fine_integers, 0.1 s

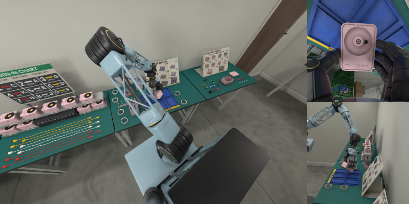R 552 -259 925, -24 -11 -97, 42 -91 0, 76, tips 0 -51 176, 30 49 178, 0 49 178, -30 49 178. Camera 1 161 1696, 49 -34 -80, -57 -82 0
55153,-25897,92549,29914,6561,-4004,7622,0,-5055,17574,3034,4889,17825,0,4897,17819,-3034,4900,17800

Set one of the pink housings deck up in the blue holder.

56316,-24405,91939,30826,4721,-2033,6135,0,-2876,17264,3034,3601,17720,0,3698,17717,-3034,3652,17691
